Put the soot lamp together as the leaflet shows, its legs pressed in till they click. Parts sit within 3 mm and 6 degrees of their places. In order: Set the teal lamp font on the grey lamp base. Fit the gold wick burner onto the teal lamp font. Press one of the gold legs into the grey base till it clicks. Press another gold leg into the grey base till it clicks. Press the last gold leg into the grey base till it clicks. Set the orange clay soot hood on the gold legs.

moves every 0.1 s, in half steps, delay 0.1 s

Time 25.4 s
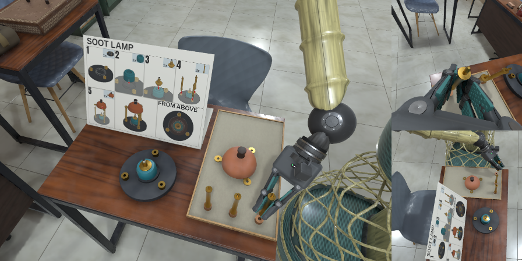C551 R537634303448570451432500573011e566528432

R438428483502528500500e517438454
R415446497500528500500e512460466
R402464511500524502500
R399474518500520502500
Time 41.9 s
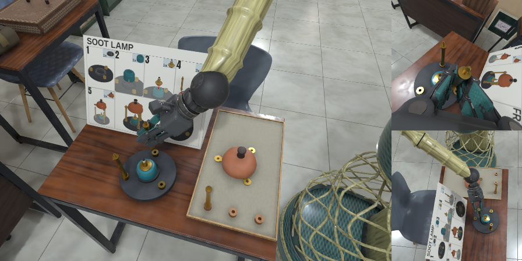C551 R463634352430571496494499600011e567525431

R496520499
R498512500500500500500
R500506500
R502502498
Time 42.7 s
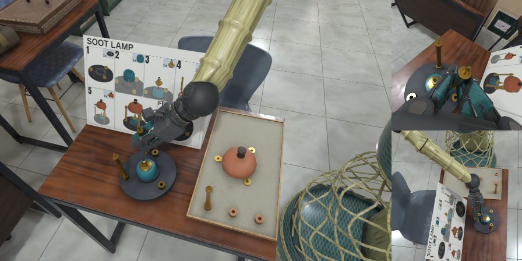C551 R460640352429571497494498600011e565530429

R525514529
R524516527
R516516515
R507516505
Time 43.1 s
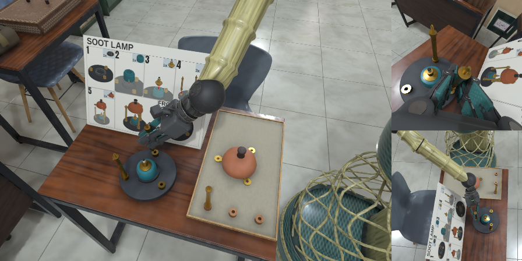C551 R464642357429570497494498600011e566530434

R502514500
R500510500
R500510500
R500506500
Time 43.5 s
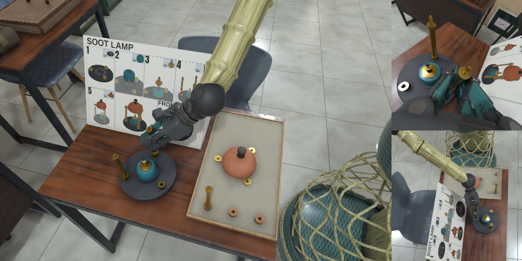C551 R465645357429571497494498600011e565533435

hold
hold
hold
R500508500
R500518500
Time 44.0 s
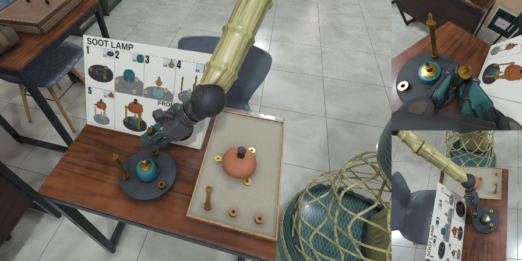C551 R465646357429571497494498600011e565533435

R500524500
R500520500
R498520500
R498522500
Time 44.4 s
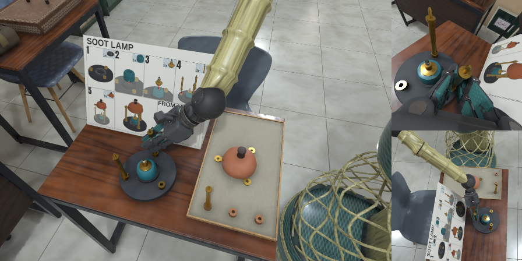C551 R465648357429570497494499600011e564536436

hold
hold
R498508500
R498496500
R498494500
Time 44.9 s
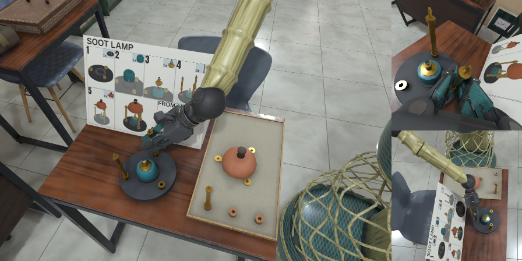C551 R465648357429570497494499600011e565536436

hold
hold
R498494500502500500531
hold
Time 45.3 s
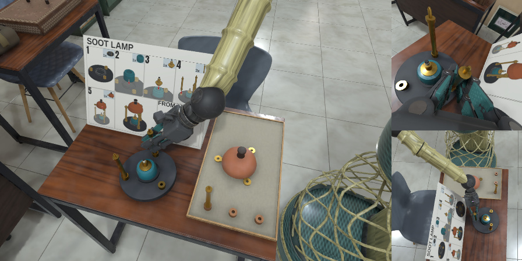C551 R465648357429571497494499600011e565535436

hold
hold
hold
hold
hold
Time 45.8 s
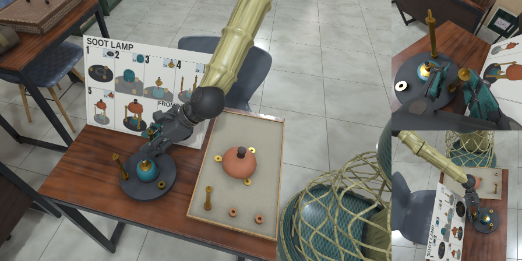C551 R464648357429571497494498600042e565535435

hold
R524474500
R551446501e529444518
R567428500500496500500e540430524
R570432496500492500519e544434528
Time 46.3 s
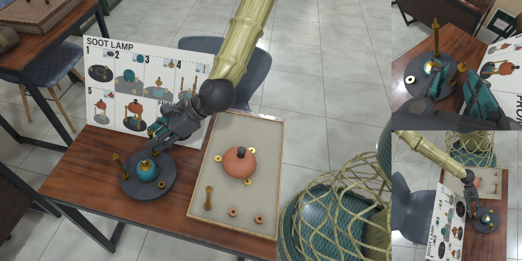C551 R472640357429570497494498600042e568529437

R569458480498482498500
R568486460498474498500
R576502443498476500500
R583508434500482500500
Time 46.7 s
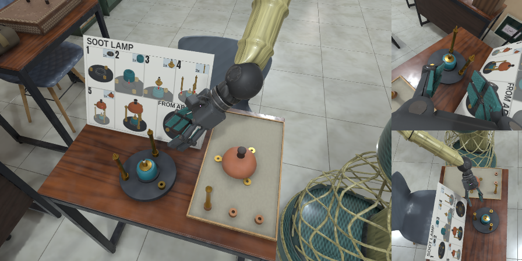C551 R487632352430570486480499598061e575520443

R586510430500486500500e492502486
R586510428498486500500e489502480
R588510431498486498500e487506479
R584510432500486498500e486508479
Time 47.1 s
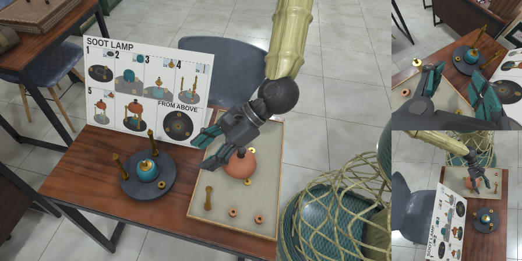C551 R506634337432570478469499595061e574520441

R572512438500480500500e487510481
R557512445498476500500e490512488
R521516463498480500500
R492520478
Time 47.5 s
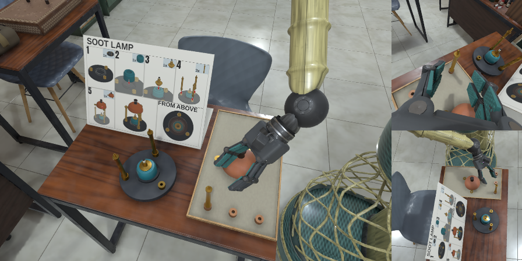C551 R520636324436570468455500589061e571522437

R484516489500496498500
R489508492
R496502497
hold
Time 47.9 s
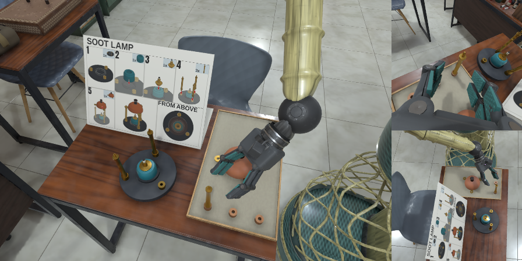C551 R518639322438571467452500588061e569525435

hold
hold
hold
R476520487498500502481
R451538477
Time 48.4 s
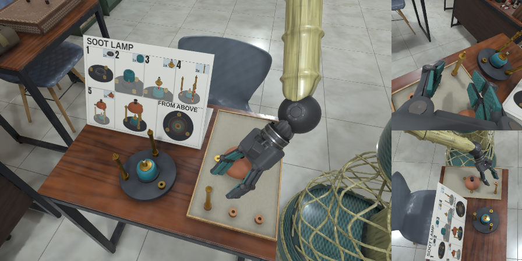C551 R518640322438571466452500588061e569525435

R446544474500498500500
R458536476
R471524482
R480518488
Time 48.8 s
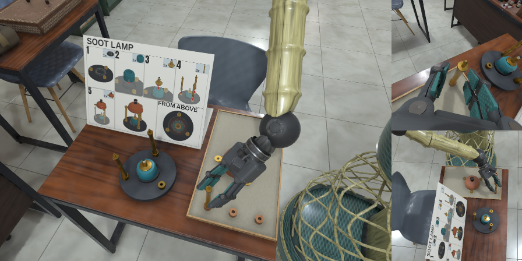C551 R508648316438570466452500588042e563534430

R489510494
R496502497
hold
hold
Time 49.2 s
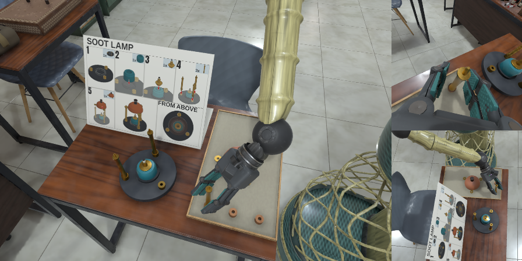C551 R505650315438570466452500588042e562536428

R500500500500500500460
R500500500500500500460
R500500500500500500460
R500500500500500500471
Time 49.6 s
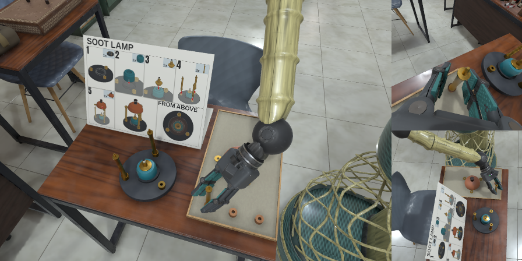C551 R505650315438570465452500588028e562536428

hold
hold
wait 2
R500482500
R498460500500502500500e513460494
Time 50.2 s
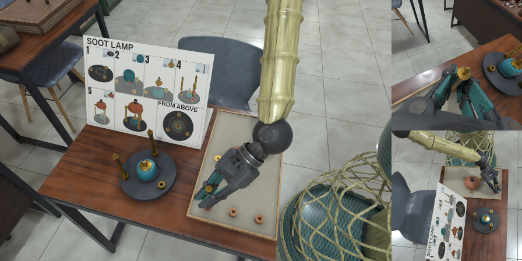C551 R505650315438570465452500588011e562536428

R485438503500506500500e521438487
R466432508500510500500e521436484
R436448517500518500500e513454476
R413472523500526500500
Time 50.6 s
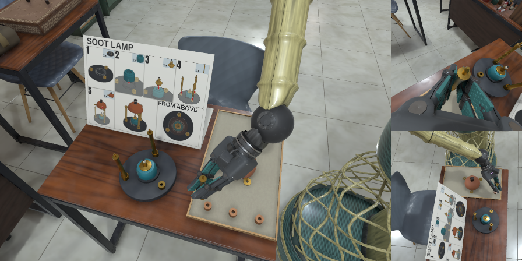C551 R499637316436570469457500590011e565525426

R404482525500528500500
R404484527500528500500
R408492526500528500500
R417504521500524500500
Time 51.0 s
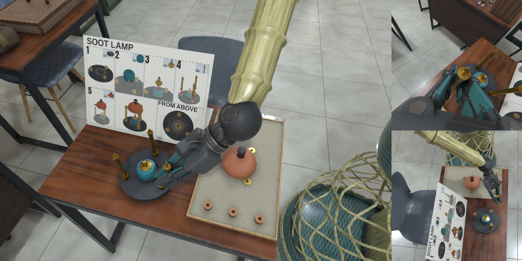C551 R478634322431571483477501597011e565523419

R447518513500514502500
R480526507502506502500
R497520504e494514491
R500512500e497506493
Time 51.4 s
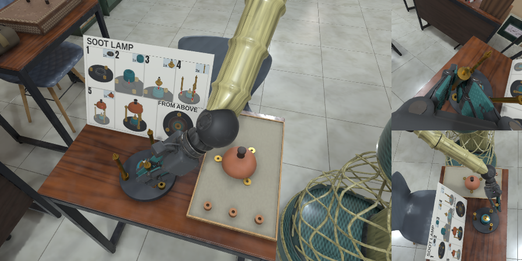C551 R468638324430570490486500599011e561528415

R500506498e498504498
Re498502500
hold
hold
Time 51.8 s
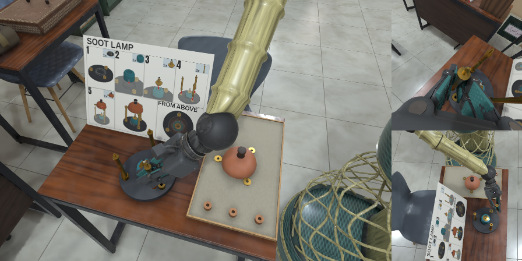C551 R468639324430570490486500599011e561529414

hold
R509508516
R519516532
R517518530
R511516518
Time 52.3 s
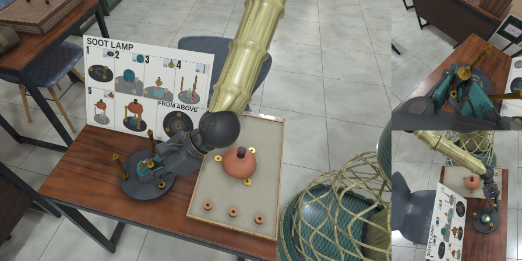C551 R470641327430570490486500599011e561529417

R505516507
R502514500
R500512500
R500512500
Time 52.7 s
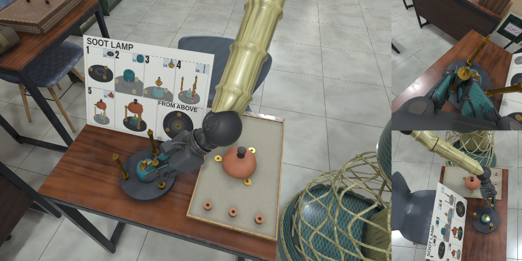C551 R472644330430570490486500599011e561532419

hold
hold
R500500500
R498492498
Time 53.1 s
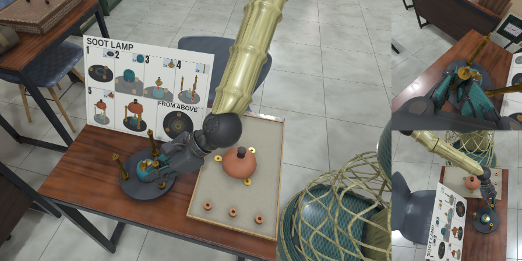C551 R471645330429570490486500599011e561533419

R494482489
R489476480
R486476477e501484474
R487480481e500488478
